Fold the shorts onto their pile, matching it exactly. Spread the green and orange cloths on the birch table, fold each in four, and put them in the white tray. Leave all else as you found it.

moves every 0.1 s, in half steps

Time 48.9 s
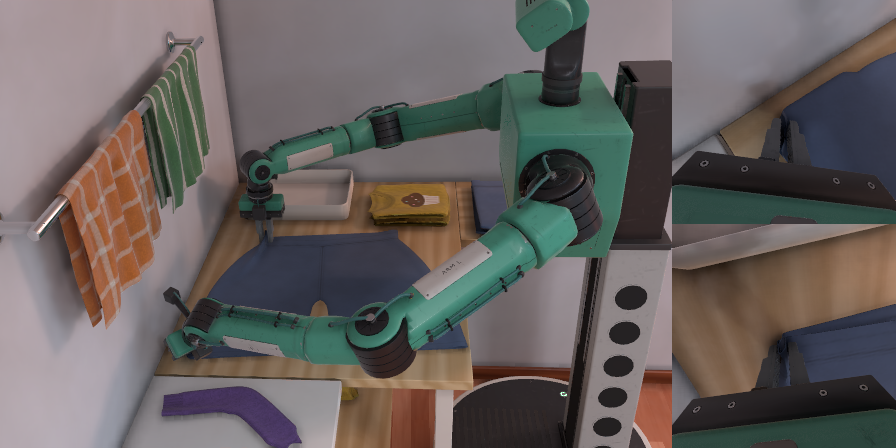C532 R443763657501600500599499490013e528702695 L409763548458574552578500563010e514702479

hold
R501504503
R501504503501500503495 L501502498500500500497
hold
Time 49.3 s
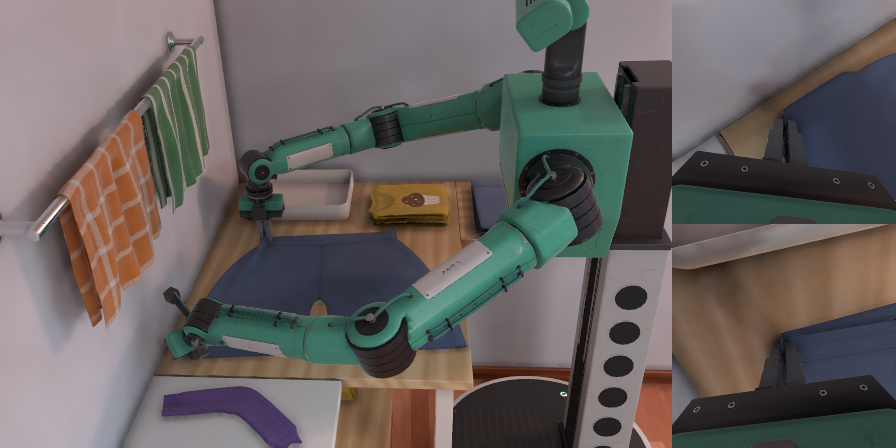C532 R443763657500600500599500490007e528702696 L408763548458574552578500563005e514702479

L501502498498500499503
hold
L501502498498500499495
hold
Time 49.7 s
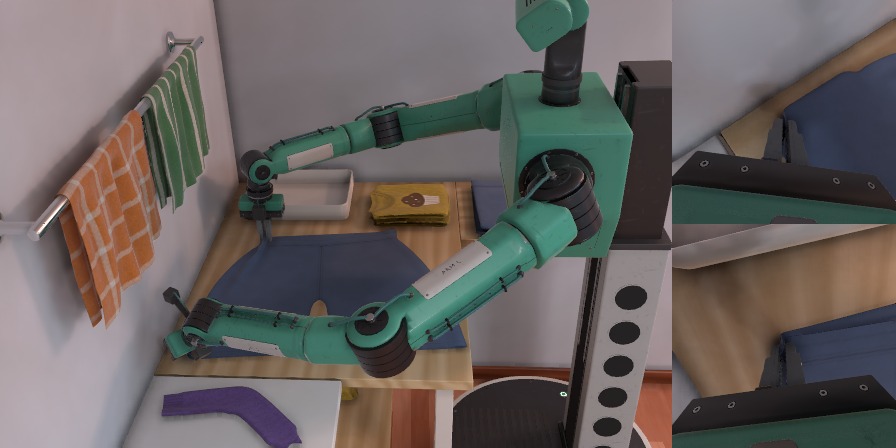C532 R443763657500600500599500490007e528702696 L408763548458574552578500563003e514702479

hold
hold
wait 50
R503494503500498500500 L507478498498502499500
R503480503500496500500 L511456498496504499500e496472488
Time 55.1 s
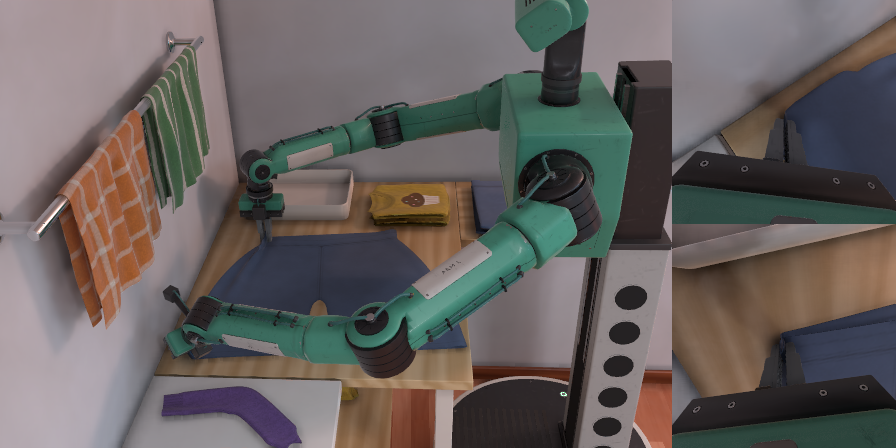C532 R443762657500600500600500491007e528702696 L409760548459575552578500562003e514701479

R504470501500496500500 L513438498494506498500e494462487
R506466502502496501500 L517436500495508496500e492466493
R510470502502496501500 L519442501495508496500e494470494
R512474502 L522450499495508496500
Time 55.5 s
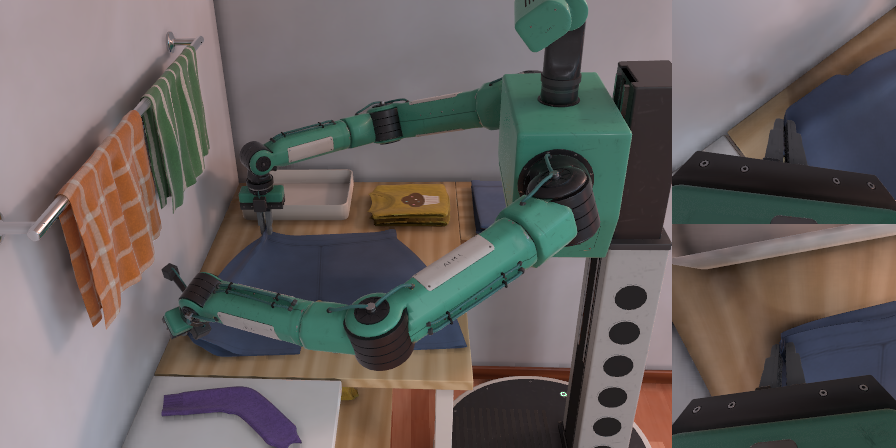C532 R444756657500600500600500494007e528699698 L412749548463578551581500558003e513693475

R512476502500498500500 L522454499492510497500
R510476502500498500500 L522454499492510497500
R511474500500496500500 L521452501493508495500
R513474500 L523454500493508495500
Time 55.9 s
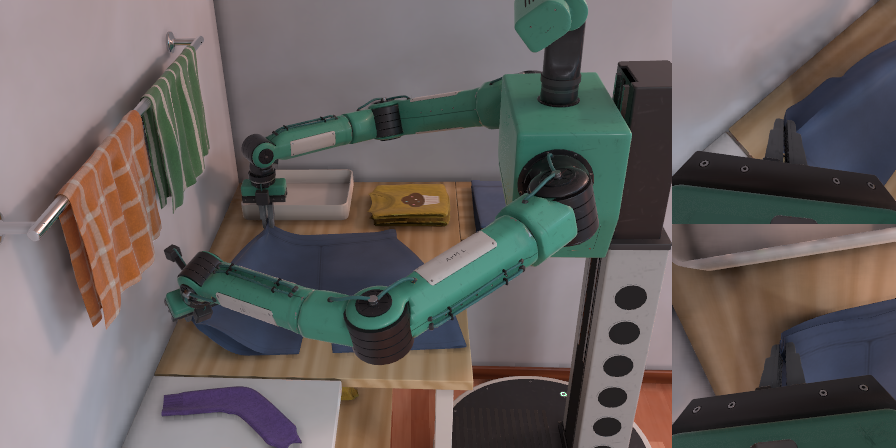C532 R446751657500600500600500496007e529698700 L416739548469581550585500553003e513688472

R512476502500498500500 L523452500495510496500
R512478502500498500500 L523454500495510496500
R515478501500498500500 L530456500492510497500
R517478500500498500500 L536458500489512496500
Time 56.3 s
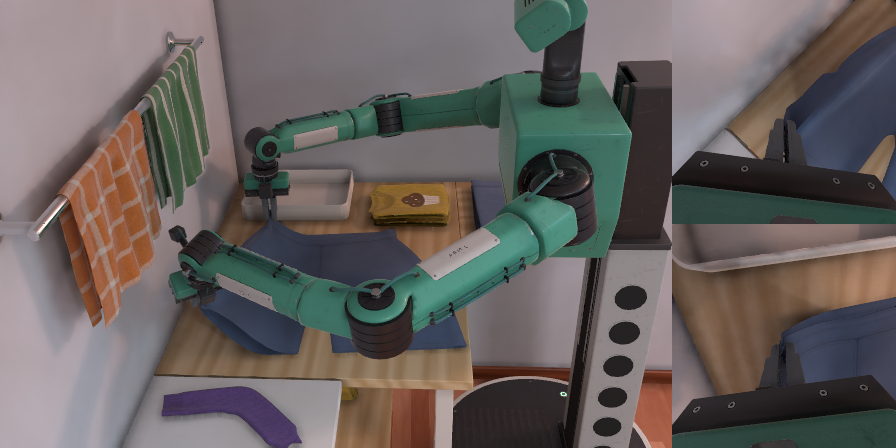C532 R449747657500600500600500497007e530697702 L421730548474584548588500547003e514683470

R518478502500498500500 L540460500489514496500e497470497
R518478502500496500500 L540460500489516494500
R516480502 L540460500489516494500
R517480500500498500500 L540460500491514497500
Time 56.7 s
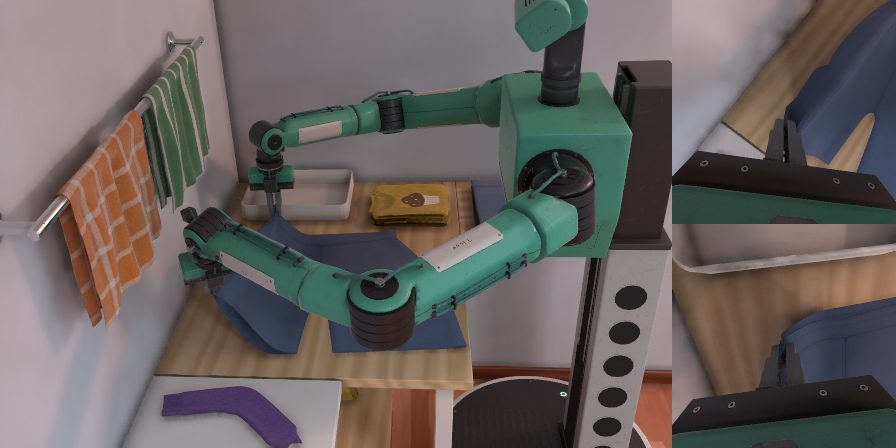C532 R452743657500600500600500499007e532695705 L429722548482588544593500537003e514677468

R519478501500498500500 L540458500491514497500
R521478501e503488510 L543460499489514496500
R523480502 L547466500489516496500
R525484503 L553474500489516496500
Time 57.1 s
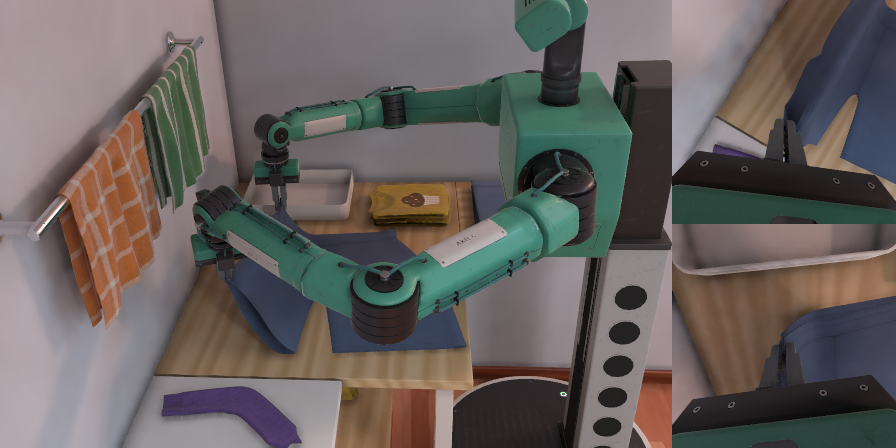C532 R456739657500600500600500500007e533693708 L438715548489592539596500527003e515673466

R527486501 L558476500490516498500
R528486499 L558476500490516498500e505482491
R530484500 L556478499488518498500e502478494
R529484502 L556478499488518498500
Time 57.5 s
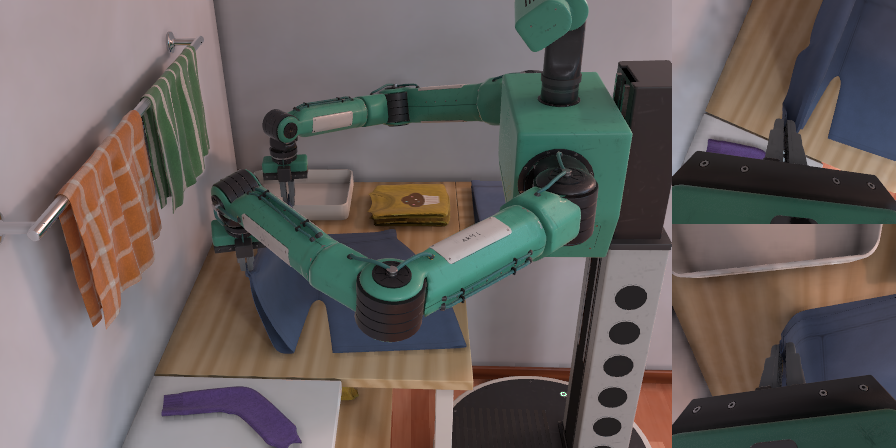C532 R462736657500600500600500500007e536693712 L450710548494594533599501515003e517669463

R529486502 L556478499490516498500
R527484501 L558476500490516498500
R529484502 L558476500488518498500
R527484501 L553478500488516498500
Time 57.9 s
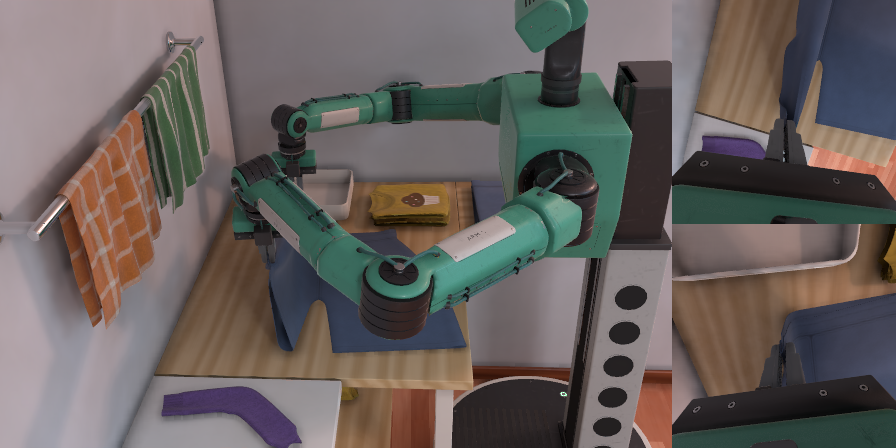C532 R467733657500600500600500500007e539693715 L461706548498597526600501503003e519666461

R518490502 L534484500492510497500
hold
hold
R500500500
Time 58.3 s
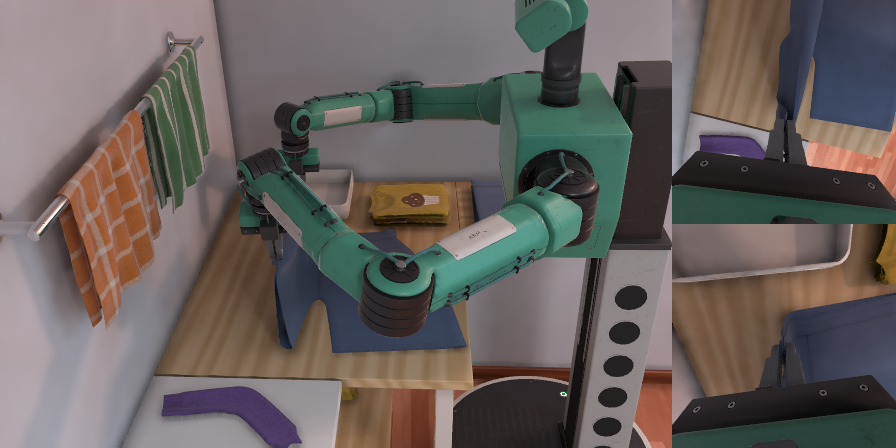C532 R469732657500600499600500500007e540693716 L464705548500597524600500500003e519665461

hold
hold
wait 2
L502498501
R499500504 L499498502 B499501500
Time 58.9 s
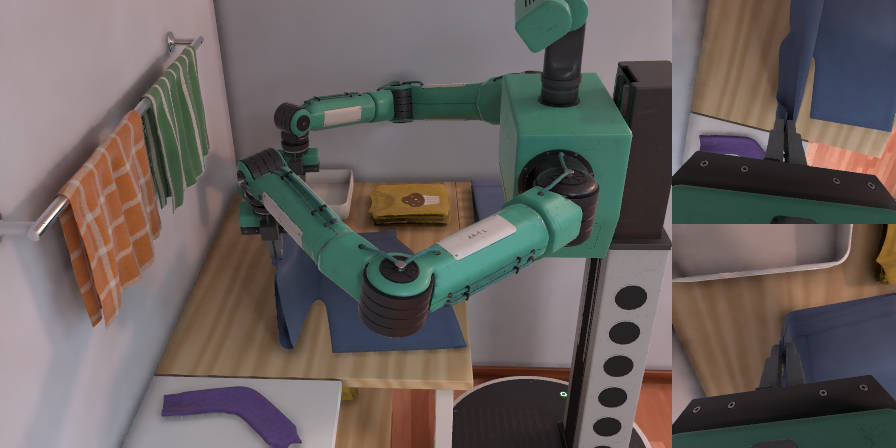C532 R469732657500600499600500500007e540693716 L464705549500597524600500500003e519665461

R496498505 L499498504 B498502500
R496498505 L497498503 B497502500
R495498507 L496496505 B496503500
R492498510 L493496508 B495504500
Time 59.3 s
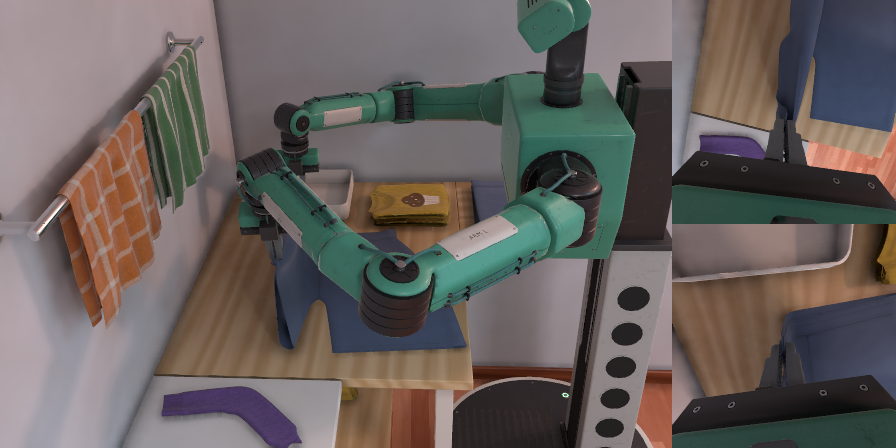C532 R469732658500600499600500500007e541693715 L464705549500597524600499501003e519665461

R491498512 L492496510 B494505500
R489498513 L490498511 B493505501
R488498515 L487498512 B492506501
R486496514 L486498514 B491506500
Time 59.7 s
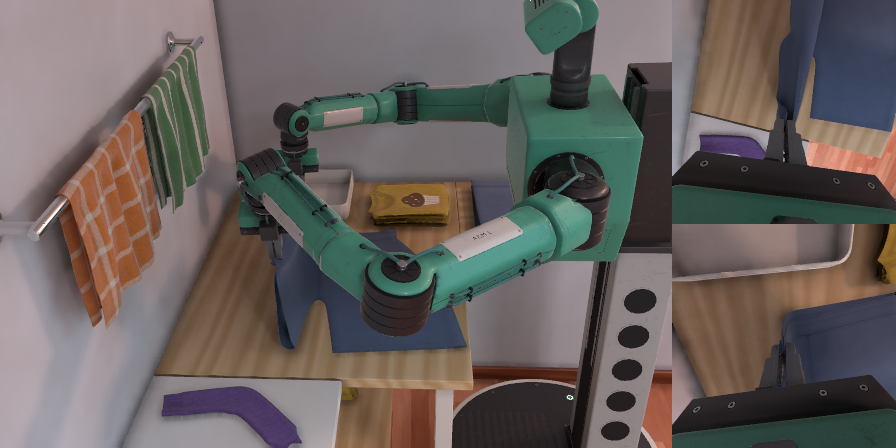C532 R468732657500600499600500500007e543692712 L464705548500597524600499501003e520665461

R486498516 L486498516 B490507500
R484498520 L486496516e486496521 B490508501
R484498520 L483496517e485490524 B489508501
R482498519e491492495 L481498518e482494525 B488509500
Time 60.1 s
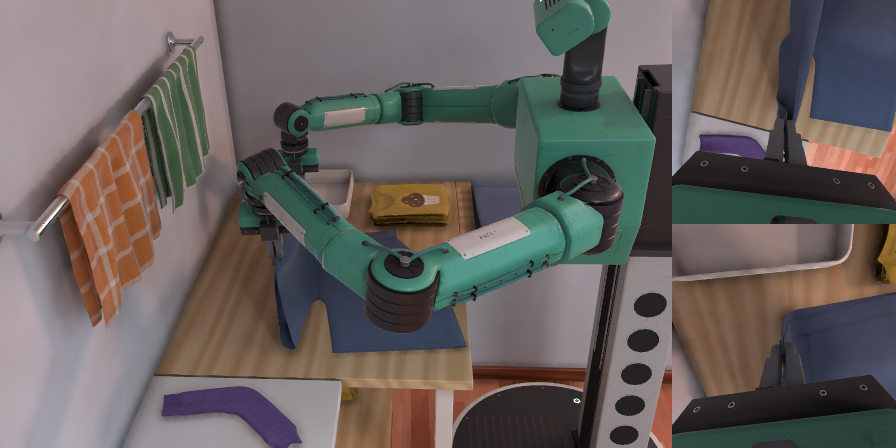C532 R468732657500600499600500500007e546691707 L464705548500597524600499501003e521664462

R482500521 L480498520 B488509500
R479496522 L480494520 B488509500
R477498522 L478498520 B487509501
R477498523 L479498522 B486510501
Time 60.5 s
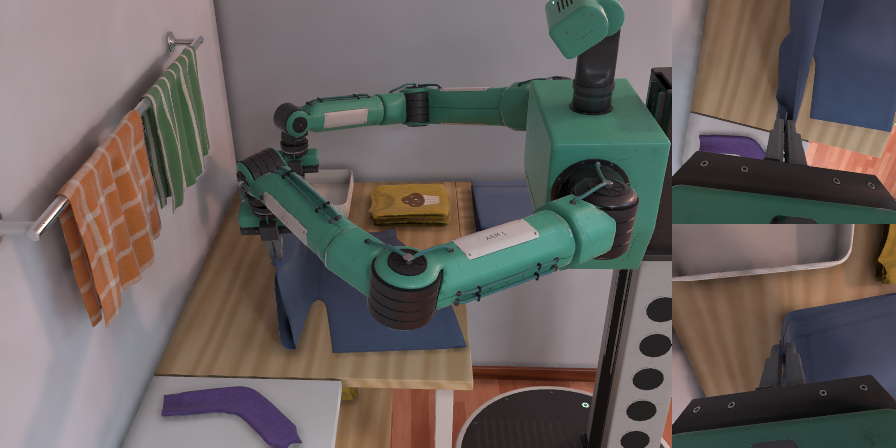C532 R468732657500600499600500500007e549690702 L464705548500597524600499501003e523664463

R479496522 L480496520 B486511501
R479498522 L477496522 B486511500
R478498524 L477498522 B486511500
R476498525 L477498523 B486510501
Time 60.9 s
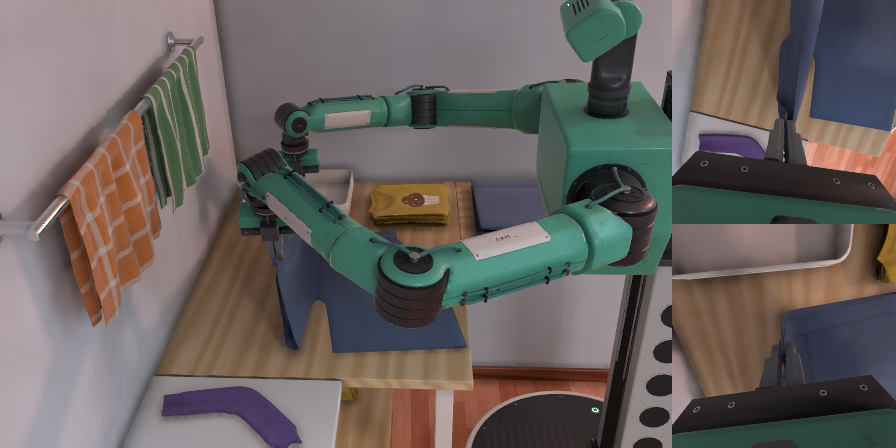C532 R469732657500600499600500500007e553689695 L464705548500597524600499501003e525664464

R478498524 L477496523 B486510501
R478498524 L477496522 B486510500
R479498522 L477496522 B487511500
R477496522 L477498522 B487510501
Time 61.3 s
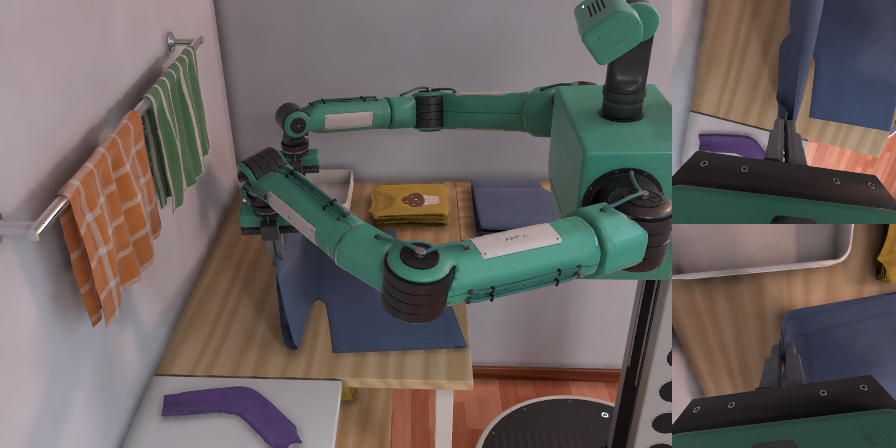C532 R469732657500600499600500501007e556688688 L464705548500597524600499501003e527664466

R477498522 L478498520 B487510501
R480498520 L480498520 B487510501
R482498521 L481496518 B487509500
R482496519 L481496517 B488509500
